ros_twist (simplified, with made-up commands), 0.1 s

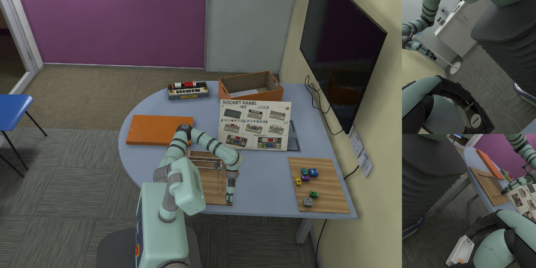R 379 -220 132, 0 0 -100, -17 99 0, 38, tips 12 13 104, 20 63 105, 5 63 105. L 381 220 132, 0 0 -100, 17 98 0, 38, tips 13 -14 104, 19 -65 105, 5 -65 105. Base. Camera 77 -668 1419, 13 72 -68, 99 -17 2

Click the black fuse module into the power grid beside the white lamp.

right_twist: {linear: {x: 0.003, y: -0.005, z: -0.003}, angular: {x: 0.00, y: 0.00, z: 0.00}}
right_gripper: {position: 0.023}
right_thumb: {thumb_x: 0.000, thumb_y: 0.000, thumb_z: 0.000}
right_index: {index_x: 0.000, index_y: 0.000, index_z: 0.000}
right_middle: {middle_x: 0.000, middle_y: 0.000, middle_z: 0.000}
left_twist: {linear: {x: 0.004, y: -0.005, z: 0.000}, angular: {x: 0.00, y: 0.00, z: 0.00}}
left_gripper: {position: 0.023}
left_thumb: {thumb_x: 0.000, thumb_y: 0.000, thumb_z: 0.000}
left_index: {index_x: 0.000, index_y: 0.000, index_z: 0.000}
left_middle: {middle_x: 0.000, middle_y: 0.000, middle_z: 0.000}
cmd_vel: {linear: {x: -0.300, y: 0.088}, angular: {z: -0.20}}
